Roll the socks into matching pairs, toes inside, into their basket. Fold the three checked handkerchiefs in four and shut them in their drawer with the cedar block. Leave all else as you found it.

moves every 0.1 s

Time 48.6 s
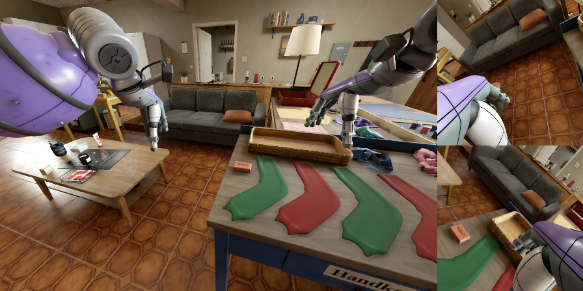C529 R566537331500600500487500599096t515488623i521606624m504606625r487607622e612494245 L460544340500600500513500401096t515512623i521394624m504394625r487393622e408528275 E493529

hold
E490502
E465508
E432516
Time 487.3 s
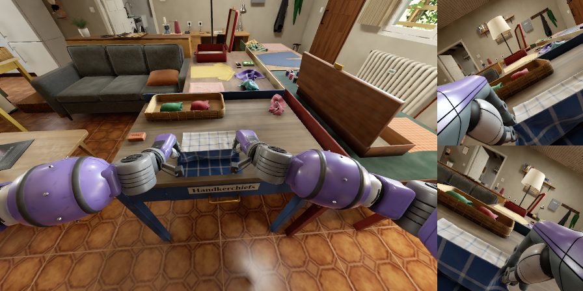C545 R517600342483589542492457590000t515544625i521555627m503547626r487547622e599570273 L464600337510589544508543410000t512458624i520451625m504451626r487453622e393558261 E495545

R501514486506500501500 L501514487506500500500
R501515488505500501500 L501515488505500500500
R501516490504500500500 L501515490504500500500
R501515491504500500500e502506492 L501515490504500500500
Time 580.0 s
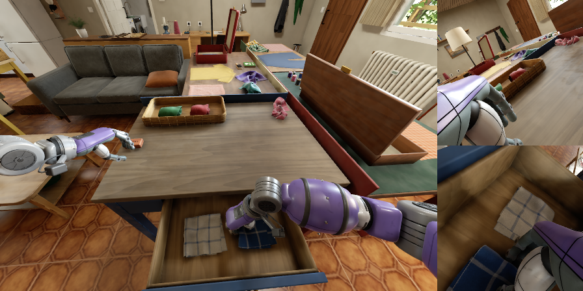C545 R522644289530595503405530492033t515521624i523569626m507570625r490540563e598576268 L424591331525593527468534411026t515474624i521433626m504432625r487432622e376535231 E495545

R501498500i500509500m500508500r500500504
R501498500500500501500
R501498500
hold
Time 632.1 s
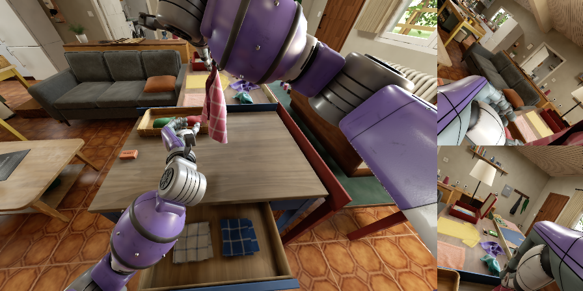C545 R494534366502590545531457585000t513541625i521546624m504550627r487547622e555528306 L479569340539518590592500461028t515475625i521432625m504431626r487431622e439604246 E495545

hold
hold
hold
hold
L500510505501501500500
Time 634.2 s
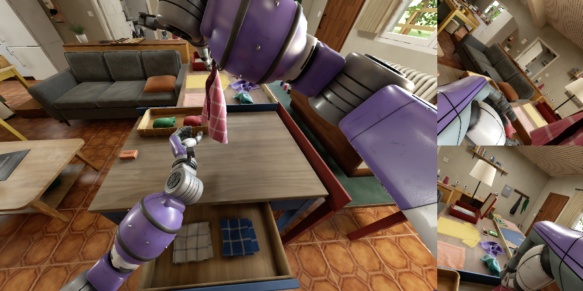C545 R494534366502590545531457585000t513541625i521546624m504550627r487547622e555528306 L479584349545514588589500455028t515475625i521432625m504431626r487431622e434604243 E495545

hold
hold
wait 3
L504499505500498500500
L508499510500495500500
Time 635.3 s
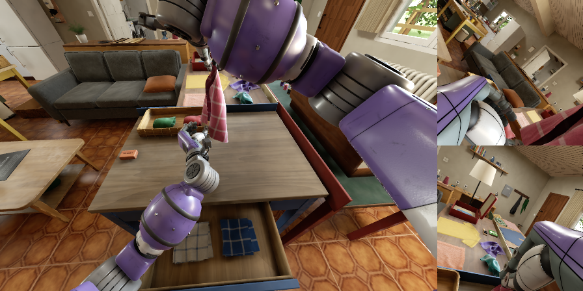C545 R494534366502590545531457585000t513541625i521546624m504550627r487547622e555528306 L483583355536514592593500464028t515475625i521432625m504431626r487431622e445604249 E495545

L508500511500491500500
L508500510500490500500
L508500509500490500500e522494514
L508499508500491500500e516492517
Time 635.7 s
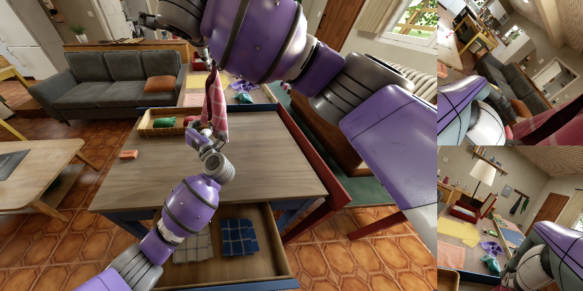C545 R494534366502590545531457585000t513541625i521546624m504550627r487547622e555528306 L487583360521514597598500479028t515475625i521432625m504431626r487431622e456602254 E495545

L504500505500494500500e508494511
hold
L500500500
hold
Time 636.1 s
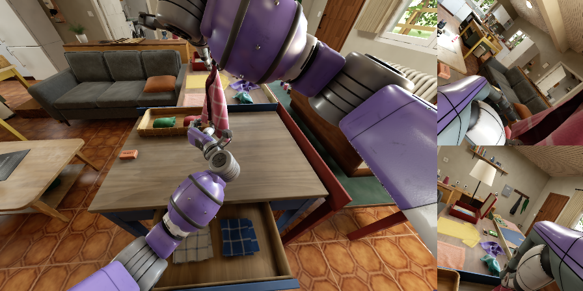C545 R494534366502590545531457585000t513541625i521546624m504550627r487547622e555528306 L487583361517514597598500482028t515475625i521432625m504431626r487431622e458601257 E495545

hold
hold
hold
hold
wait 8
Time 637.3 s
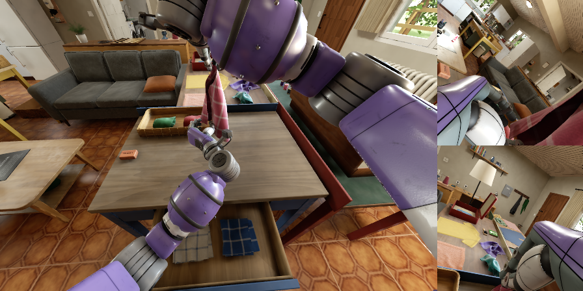C545 R494534366502590545531457585000t513541625i521546624m504550627r487547622e555528306 L487583361517514597598500482028t515475625i521432625m504431626r487431622e458601257 E495545

L501500504500495500500e505494510
L502500507500489500500e510488519
L502499509500487500500e513484523
L502499509500487499500e514483522
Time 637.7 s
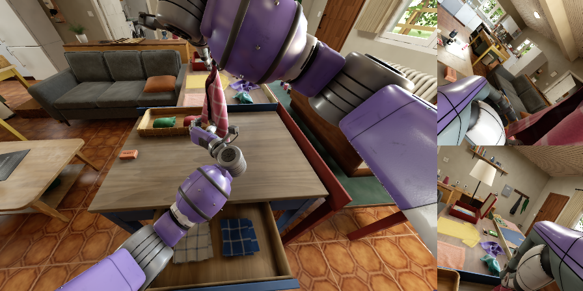C545 R494534366502590545531457585000t513541625i521546624m504550627r487547622e555528306 L487583363505514599600500495028t515475625i521432625m504431626r487431622e462596263 E495545

L501499507500488499500e513483520
L501500505499489500500e512483519
L501500505499489500500e512482518
L500500504500489500500e512482516
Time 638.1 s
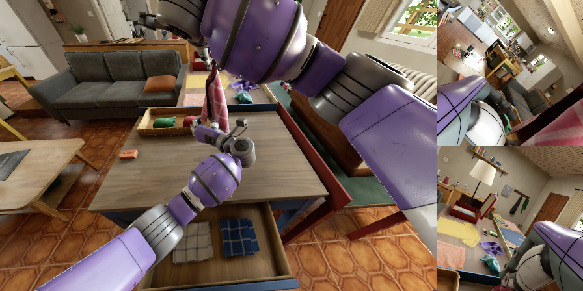C545 R494534366502590545531457585000t513541625i521546624m504550627r487547622e555528306 L487583366488514598599500513028t515475625i521432625m504431626r487431622e467589272 E495545

L500499502500493500500
L500500501
hold
hold
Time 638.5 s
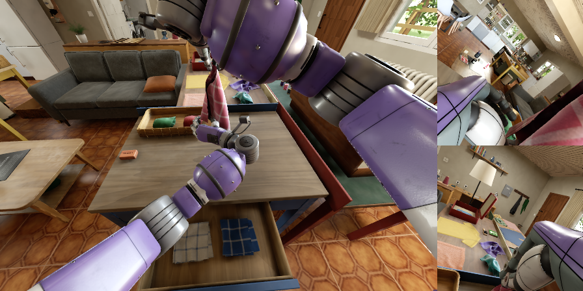C545 R494534366502590545531457585000t513541625i521546624m504550627r487547622e555528306 L487583367481514597598500519028t515475625i521432625m504431626r487431622e469586274 E495545

hold
hold
hold
hold
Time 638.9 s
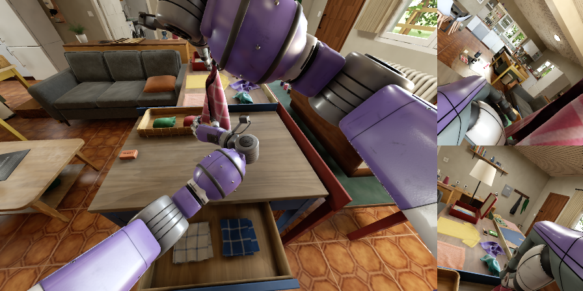C545 R494534366502590545531457585000t513541625i521546624m504550627r487547622e555528306 L487583367482514597598500519028t515475625i521432625m504431626r487431622e469586274 E495545

hold
hold
hold
hold
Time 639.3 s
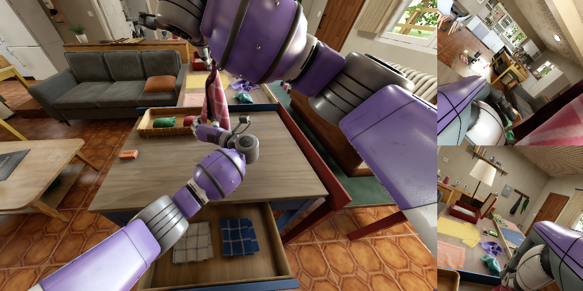C545 R494534366502590545531457585000t513541625i521546624m504550627r487547622e555528306 L487583367482514597598500519028t515475625i521432625m504431626r487431622e469586274 E495545

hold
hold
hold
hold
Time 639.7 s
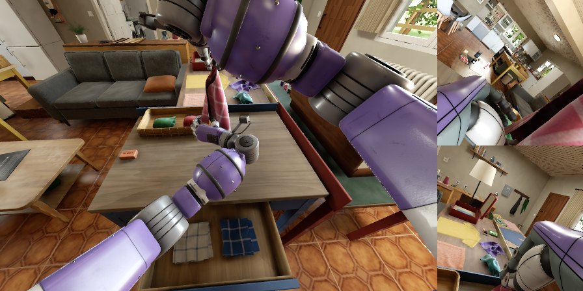C545 R494534366502590545531457585000t513541625i521546624m504550627r487547622e555528306 L487583367482514597598500519028t515475625i521432625m504431626r487431622e469586274 E495545

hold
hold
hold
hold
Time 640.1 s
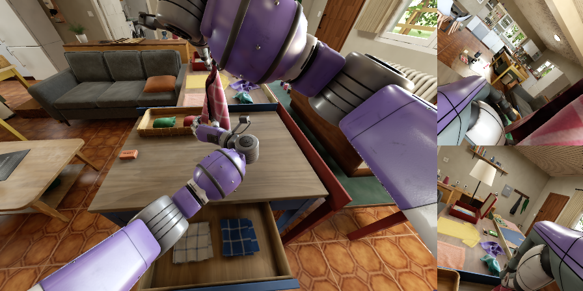C545 R494534366502590545531457585000t513541625i521546624m504550627r487547622e555528306 L487583367482514597598500519028t515475625i521432625m504431626r487431622e469586274 E495545

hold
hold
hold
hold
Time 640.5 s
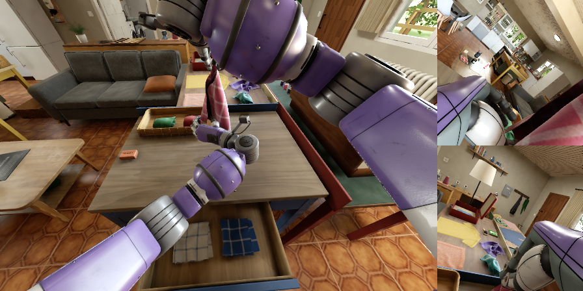C545 R494534366502590545531457585000t513541625i521546624m504550627r487547622e555528306 L487583367482514597598500519028t515475625i521432625m504431626r487431622e469586274 E495545

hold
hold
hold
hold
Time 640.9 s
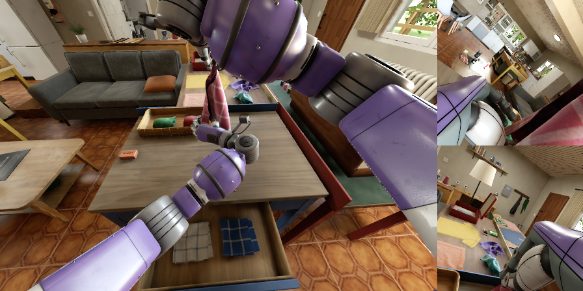C545 R494534366502590545531457585000t513541625i521546624m504550627r487547622e555528306 L487583367482514597598500519028t515475625i521432625m504431626r487431622e469586274 E495545

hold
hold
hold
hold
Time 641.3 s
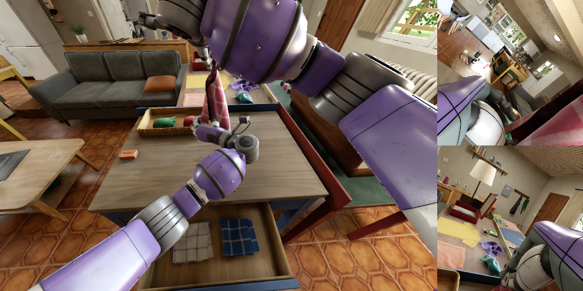C545 R494534366502590545531457585000t513541625i521546624m504550627r487547622e555528306 L487583367482514597598500519028t515475625i521432625m504431626r487431622e469586274 E495545

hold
Lt500496500i500501501m500504500r500504500
L500500501t500494500i500503501m500506500r500505500e498497504
Li500504501r500505500e496495506
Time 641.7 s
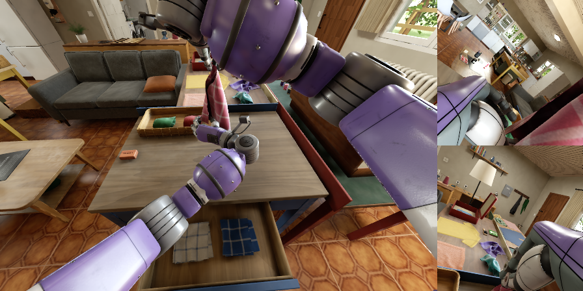C545 R494534366502590545531457585000t513541625i521546624m504550627r487547622e555528306 L487583367482514597598499519026t515473625i521432625m504433626r487433622e469586275 E495545

L500500502t500495500i500506500m500506500r500505500
L501500501t500495500i500507500m500506500r500505500
R500500500 L501500500t500495500i500507500m500506500r500505500
Lt500495500i500507500m500506500r500505500
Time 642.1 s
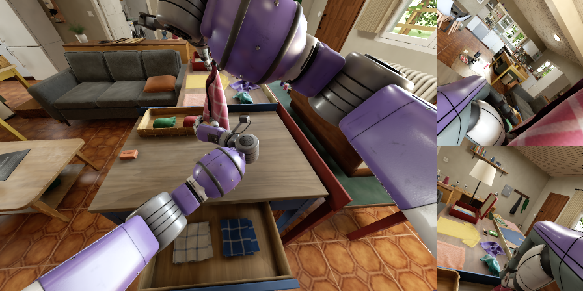C545 R494534366502590545531457585000t513541625i521546624m504550627r487547622e555528306 L487583367481514597598500519012t515467625i521439626m504441626r487439622e468585276 E495545

Lt500495499i500507499m500506499r500505500
Lt500495499i500508499m500506499r500505500
Lt500495500i500507500m500506500r500506500
Li500505499m500505500r500506500
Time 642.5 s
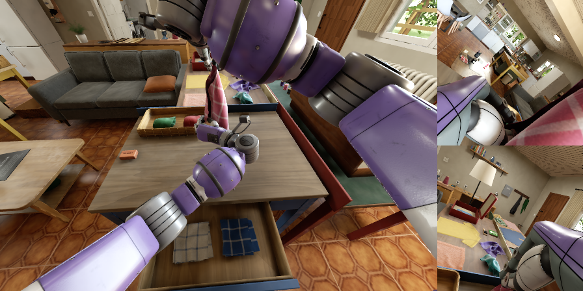C545 R494534366502590545531457585000t513541625i521546624m504550627r487547622e555528306 L487583367482514597598500519000t515461624i522448626m504449625r487446622e468585276 E495545

Lt500496500i500506498m500505500r500506500
Lt500493499r500505500
Lt501491498i499504499m500502499
Lt501484495i498507497m501504498
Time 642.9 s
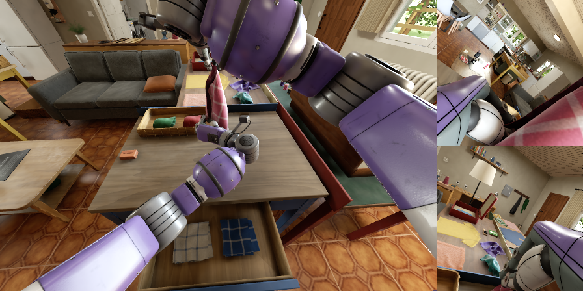C545 R494534366502590545531457585000t513541625i521546624m504550627r487547622e555528306 L487583367482514597598500519000t515462626i522451625m504452626r487452622e468585276 E495545

Lt502478491i498511495m501506496
Lt502478492i498513495
hold
hold
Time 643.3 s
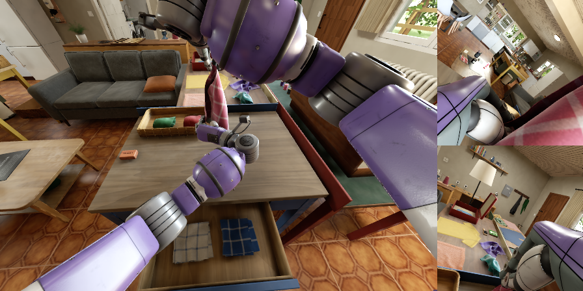C545 R494534366502590545531457585000t513541625i521546624m504550627r487547622e555528306 L487583367482514597598500519000t514460625i519450626m504452626r487453622e468585276 E495545

hold
hold
hold
R502502498500496500500 L494498498497504503500e482502502
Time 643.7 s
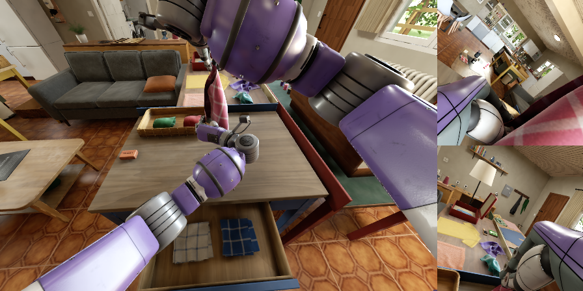C545 R494534366502590545531457585000t513541625i521546624m504550627r487547622e555528306 L487583367482514597598500519000t513460625i519449626m504452626r487453622e468585276 E495545

R504503496500491500500 L488497495494508506500e466505502
R504504496500490501500 L485497494492510507500e463509497
R504504496499490501500 L486497494492510507500
R505504496499489500500 L486497494492510507500
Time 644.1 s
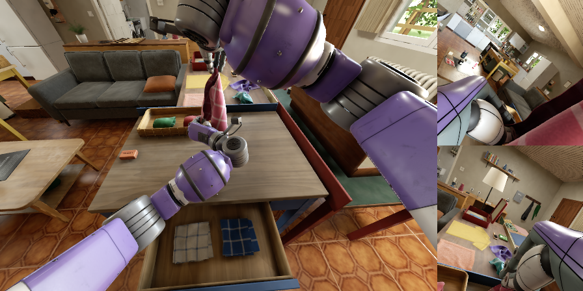C545 R495536364495590544520458588000t513541625i521546624m504550627r487547622e562531305 L482582365493523597599510505000t513460625i519449626m504451626r487453622e454588275 E495545

R505504496500489500500e521504496 L486496494492510508500
R504505496500490500500e518504496 L487496495493509507500
R504505496500490500500e518506495 L487496495493509507500
R503505496500490501500e519506494 L487495495493510507500
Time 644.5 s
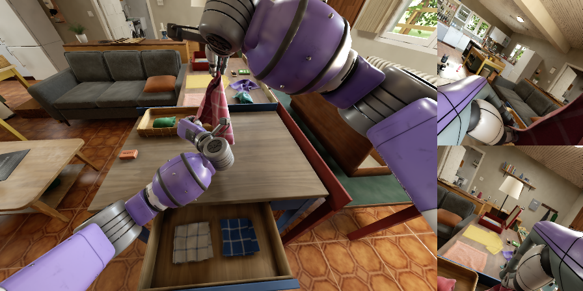C545 R497538362488590543505458590000t513541625i521546624m504550627r487547622e570533303 L477580362504534594597520489000t513460625i519449626m504451626r487453622e441589272 E495545

R503506496499489501500e518507494 L487495494492510507500
R503506496499489500500e517507494 L488495495492509507500
R504505496500490500500 L488495495493509507500
R504506496500490501500 L488494495493510507500
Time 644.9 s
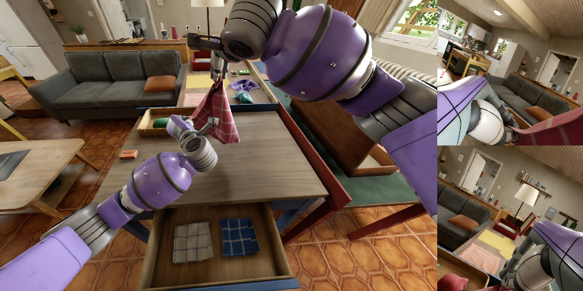C545 R498540361481590540491458590000t513541625i521546624m504550627r487547622e578536301 L472579360513545588592528472000t513459625i519449626m504451626r487453622e429587270 E495545

R502507496500490501500 L488494495492510507500
R502507496500490500500 L489494495492510507500
R503506496500489500500 L488494495493510507500
R503506496500489501500 L489493495493510507500
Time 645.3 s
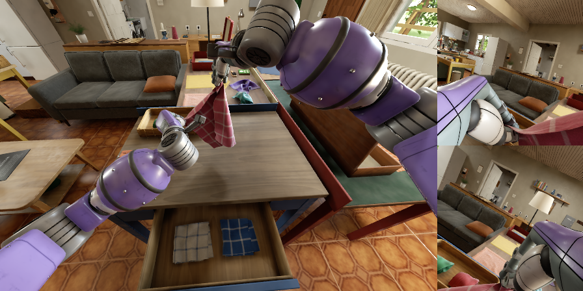C545 R499543359475590537477458588000t513541625i521546624m504550627r487547622e584539298 L467577357520557580583533455000t513459625i519449626m504451626r487453622e419583268 E495545

R502507496499490501500 L489493495492510507500
R502507497499490500500 L490493495492509507500
R501508497500490500500 L489493495492509507500e478482498
R501507497500490500500 L490493496492510507500
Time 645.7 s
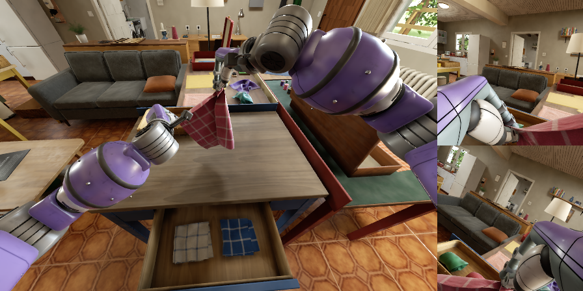C545 R499546357469590532464458584000t513541624i521546624m504550627r487547622e589541295 L463574354524568569572536440000t513459625i519449626m504451626r487453622e409577267 E495545

R501508496500489500500 L490493496492510507500
R502508496500489501500 L491493495492510507500
R501507496500490501500 L491493495493510507500
R501508496500490500500 L491493496492510507500
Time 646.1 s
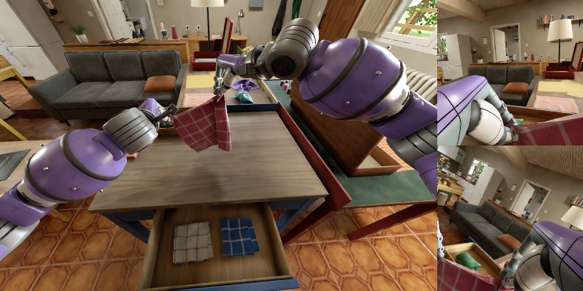C545 R500550355464589527452458577000t513541624i521546624m504550627r487547622e593543292 L458572352526578557558535426000t513459625i519449626m504451626r487453622e402569265 E495545

R500509496499490500500 L491492496492510507500
R500509497499490501500 L492492496492509507500
R500508497500490501500 L492492496492510507500
R500508496500490500500e504500497 L492492496492510507500
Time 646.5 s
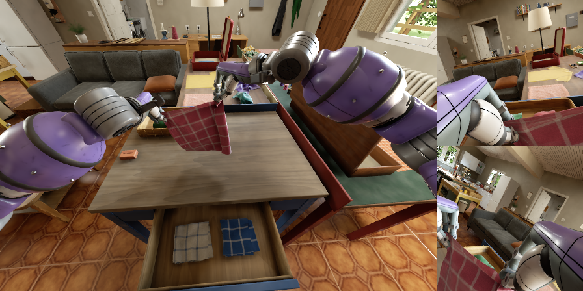C545 R500553353460589520441458569000t513541624i521546624m504550628r487547622e595545290 L455569350524587543542531415000t513459625i519450626m504450626r487453622e397562265 E495545

R499509496500489500500e503500498 L492492495493510507500
R499509497500489500500i499492496 L493492495493509506500
R499510497499490500500 L493492496492509507500
R498508496500490501500 L494492496492510507500
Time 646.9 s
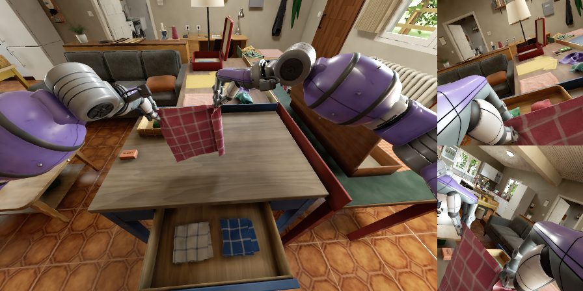C545 R499557351458589515432458560000t513541624i522545624m504550628r487547622e595545290 L452566347521592532529526408000t512459625i519450626m504450626r487453622e394556265 E495545

R498509496500490500500 L494492496492510507500
R498510496500490500500 L494491496492510507500
R498508496500490500500 L494492496493509507500
R499506498 L496495497495506504500
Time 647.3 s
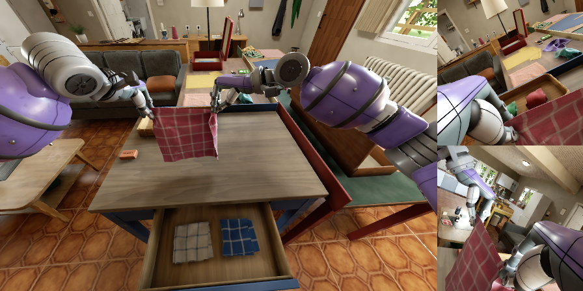C545 R498561349455589507423458547000t514542624i523547624m504551628r487547622e594549290 L449562345514598517510515402000t512459625i519450626m504450626r487453622e393550267 E495545

R500502500500498500500
L499500500500500500500
hold
hold
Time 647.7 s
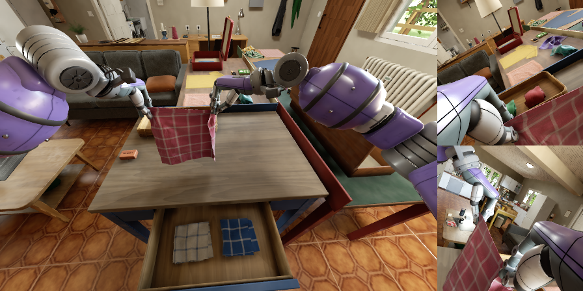C545 R498562349455589506422457546000t514542624i523547625m504551628r487547622e593549290 L449562344513598515508514401000t512459625i519450626m504450626r487453622e393550267 E495545

R500500500
hold
hold
hold
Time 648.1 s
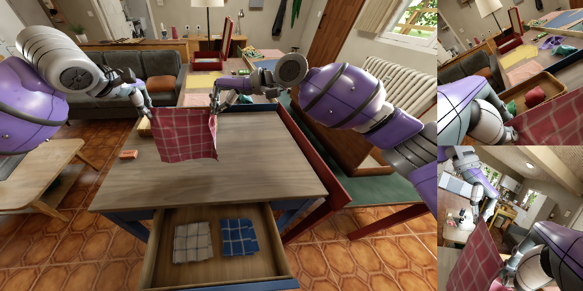C545 R498562349455589506422457546000t514542624i523547625m504551628r487547622e593549290 L449562344513598515509514401000t512459625i519450626m504450626r487453622e393550267 E495545

hold
hold
hold
hold
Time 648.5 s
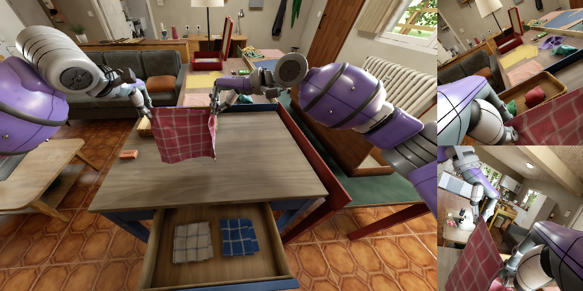C545 R498562349455589506422457546000t514542624i523547625m504551628r487547622e593549290 L449562344513598515509514401000t512459625i519450626m504450626r487453622e393550267 E495545

hold
hold
hold
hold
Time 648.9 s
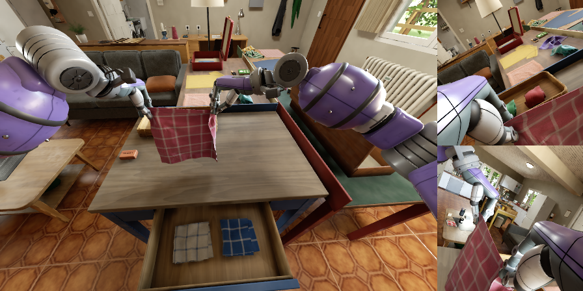C545 R498562349455589506422457546000t514542624i523547625m504551628r487547622e593549290 L449562344513598515509514401000t512459625i519450626m504450626r487453622e393550267 E495545

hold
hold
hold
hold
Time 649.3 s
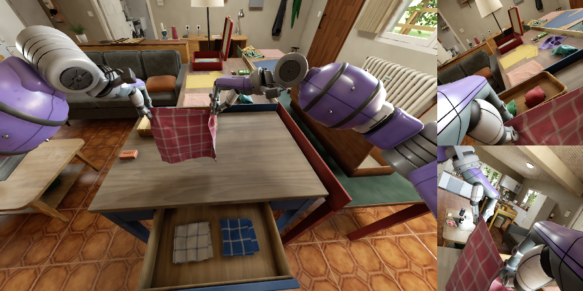C545 R498562349455589506422457546000t514542624i523547625m504551628r487547622e593549290 L449562344513598515509514401000t512459625i519450626m504450626r487453622e393550267 E495545

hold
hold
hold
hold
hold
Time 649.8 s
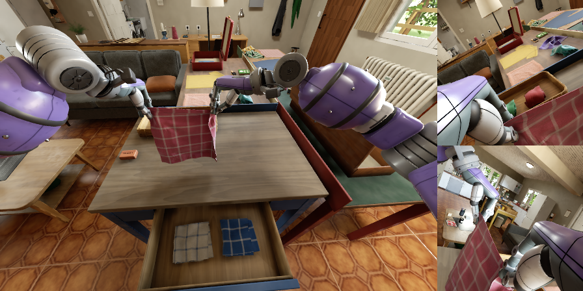C545 R498562349455589506422457546000t514542624i523547625m504551628r487547622e593549290 L449562344513598515509514401000t512459625i519450626m504450626r487453622e393550267 E495545

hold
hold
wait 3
R500501500500496496500 L500501500501500500500e498497498
R499501500500492491500 L500503499
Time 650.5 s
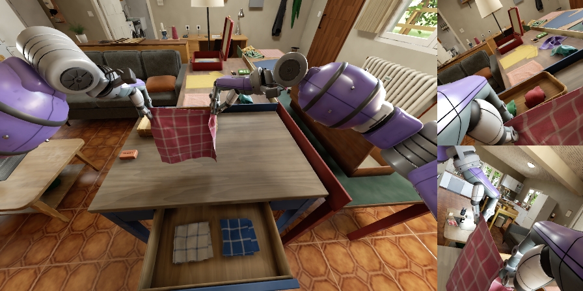C545 R498562349457590505420459544000t514542624i523547625m504551628r487547622e592549291 L449562344513598515509514401000t512459625i519450626m504450626r487453622e393549267 E495545

R498501500501490489500 L500503499502500500500
R498502499501490489500 L500503499502500500500
R498502499501490489500 L501503499502500500500
R498502500501490489500 L501503499502500500500
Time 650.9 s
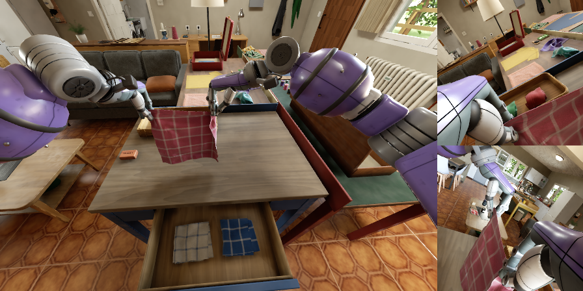C545 R497563349471596501409472531000t514542624i523547625m503551628r487547622e586545296 L449563344513598518509517402000t512459625i519450625m504450626r487453622e392550265 E495545

R498502500501490489500 L500503499502500500500
R498502499501490489500 L500503499502500500500
R498502499501490489500 L500503499502500500500
R498502499501490489500 L500503498502500501500
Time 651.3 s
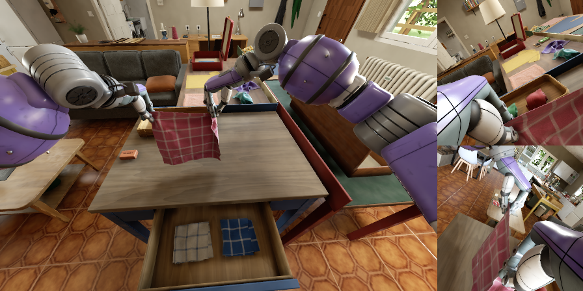C545 R497564348487599499402488516000t514542624i523547625m503551628r487547622e579541300 L449565344512597521509520402000t512459625i519450625m504450626r487453622e391551264 E495545

R498502499501490489500 L500503499502500501500
R498502500501490489500 L500503499502500500500
R498502500501491489500 L500503499502500500500
R498502499501491489500 L500502499502500500500
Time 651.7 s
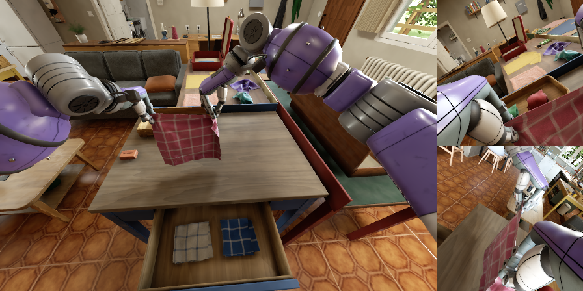C545 R497565348503600500400503501000t514542624i523547625m503551628r487547622e571536303 L449566343512596524509523403000t512459625i519450625m504450626r487453622e391552262 E495545

R498502498501490489500 L501503499502500500500
R498502499501490490500 L501503499502500500500
R499502500500494493500
hold
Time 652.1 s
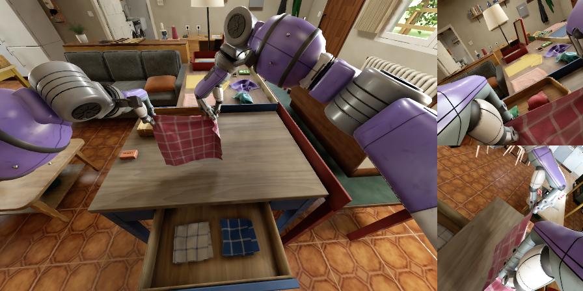C545 R497566348517599502402517489000t514542624i523547625m503551628r487547622e564533305 L449567343512596527509526404000t512459625i519450625m504450626r487453622e390553262 E495545

R500500500
hold
hold
hold
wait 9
